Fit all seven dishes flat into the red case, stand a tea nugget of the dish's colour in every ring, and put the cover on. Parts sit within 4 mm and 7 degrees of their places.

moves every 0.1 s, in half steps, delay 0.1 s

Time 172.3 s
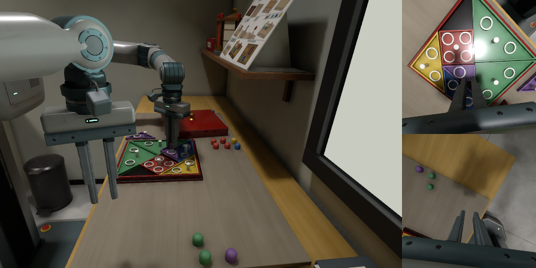C524 R455571336500600500410500457022e395508276 L474597441499600500416499554013e440523519

L497504501
L497506501
L497506501
L497508501
L497508501
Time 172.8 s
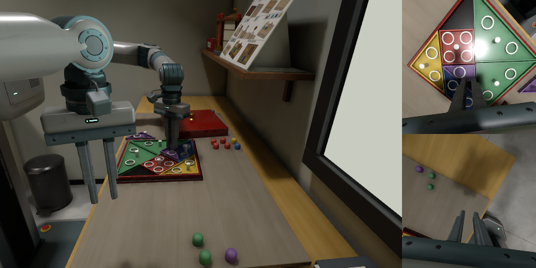C524 R455571336500600500410500457022e394508276 L474598441500600500415500553013e440524519

L497510501
L497512501
L497512501
L497512501
L499510502
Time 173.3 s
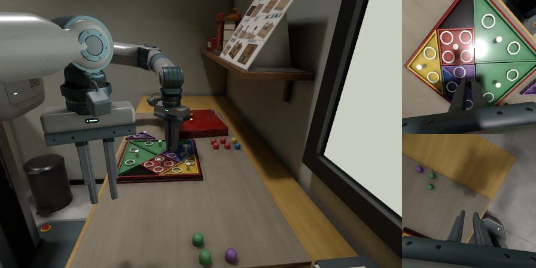C524 R455571336500600500410500457022e394508276 L474601441500600500415500553013e439525519

hold
hold
hold
hold
L497500503500500500510
L497500503500500500509
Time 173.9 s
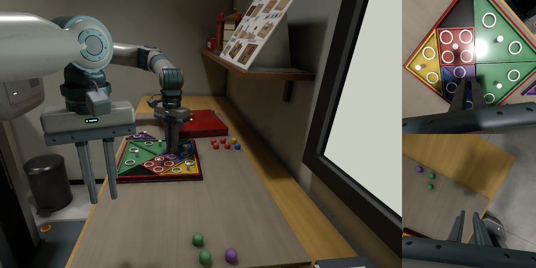C524 R455571336500600500410500457022e395508276 L474602441500600499415500553018e439526519

hold
L497488501
L497476501
L497460503500506500500
L493450508500512500506
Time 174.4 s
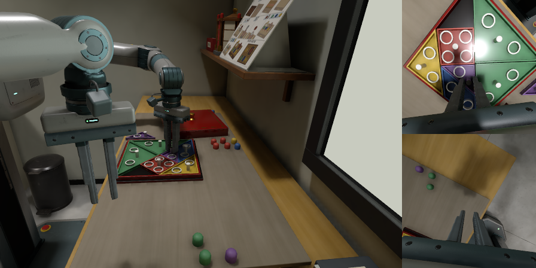C524 R455571336500600500410500457022e395508276 L474601442500600500415500553022e439525519

L486452516500528500500
L476466526500544500500
L470482534500562500500
L465492541500574500500
L462498544500582500500
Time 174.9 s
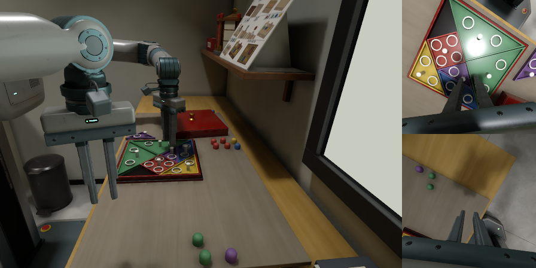C524 R455571336500600500410500457022e395508276 L471594445500600500432500573028e439521523

L461498546500586500500
L459498545500586500500
L459498545499586502500e482492547
L459498545499586502500e483488543
Re504500501 L459498545502586501500
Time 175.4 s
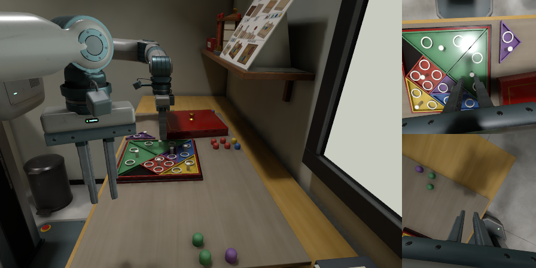C524 R455571336500600500410500457022e394508276 L463594454500600500483500599028e435520533

L459500547502586501500
L459498545500588500500
L461500548499588502500
L459500547499588502500
L461498548500586500500
